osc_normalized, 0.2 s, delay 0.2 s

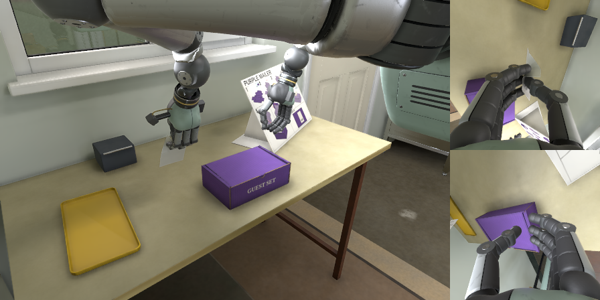R 559 -60 148, 5 40 -91, -26 -88 -40, 11, tips 0 -15 145, 23 15 146, 0 13 146, -23 15 147. L 557 286 198, 46 -1 -89, 89 -4 46, 0, tips 0 6 144, 23 1 144, 0 -7 147, -23 -3 144. Base. Camera -101 609 544, 72 -52 -46, -60 -80 -2

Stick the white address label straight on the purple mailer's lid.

[0.008, -0.004, 0.001, 0.036, -0.071, 0.118, 0.89, 0.000, 0.010, -0.005, 0.000, -0.021, 0.000, 0.000, -0.006, -0.003, 0.000, -0.011, -0.002, -0.015, -0.278, -0.006, 0.000, 0.000, 0.000, 1.00, 0.000, 0.000, 0.000, 0.000, 0.000, 0.000, 0.000, 0.000, 0.000, 0.000, 0.000, 0.000, 0.000, 0.000, 0.000]
